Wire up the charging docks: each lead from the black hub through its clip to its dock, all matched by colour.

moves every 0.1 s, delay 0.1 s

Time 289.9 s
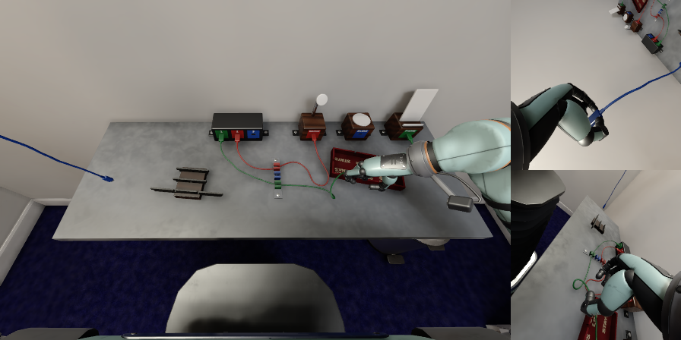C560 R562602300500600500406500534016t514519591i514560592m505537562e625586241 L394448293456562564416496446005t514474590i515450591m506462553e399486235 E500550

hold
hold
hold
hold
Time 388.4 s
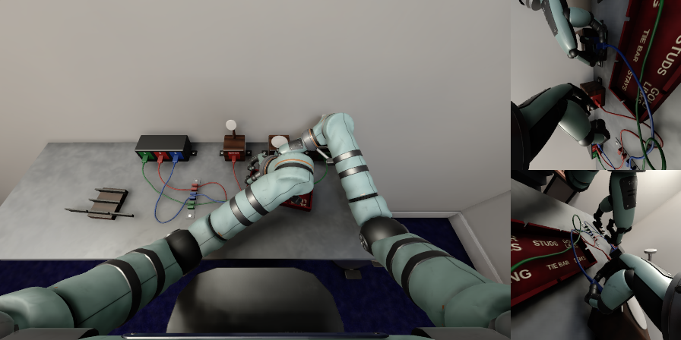C557 R521632342474597502404474490000t515531589i515549591m505538553e571609277 L495619325431572501488490401012t514478590i514443591m505464562e461611271 E500550

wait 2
R500499499
hold
R499498500
R499498500500501500500
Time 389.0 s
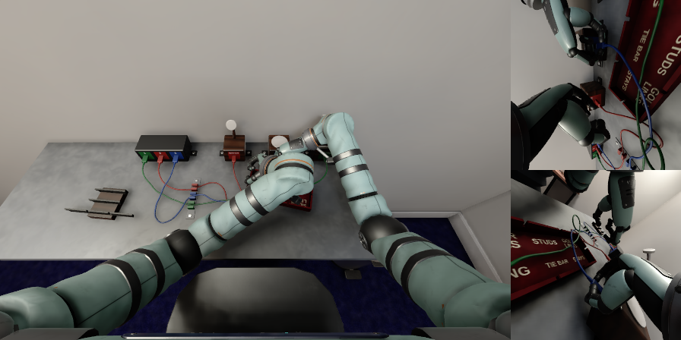C557 R521632342473596501404473490000t515531589i515549591m505538553e570609277 L495619325431572501488489401012t514478590i514443591m505464562e461611271 E500550

R499498501
R499497501499502500500
R499497501
hold
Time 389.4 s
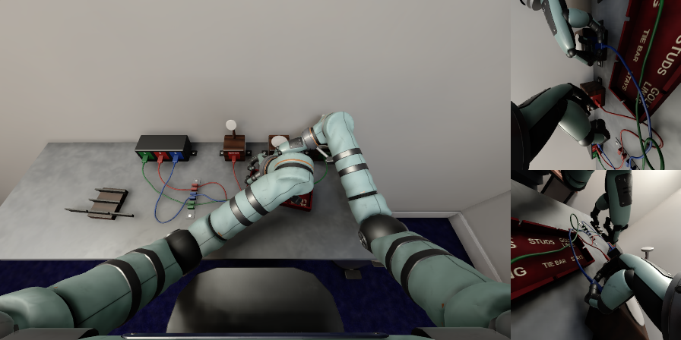C557 R521632343473596501404473492000t515531589i515549591m505538553e570608278 L495619325431572501488489401012t514478590i514443591m505464562e461611271 E500550

hold
Ri506479480
hold
hold
hold
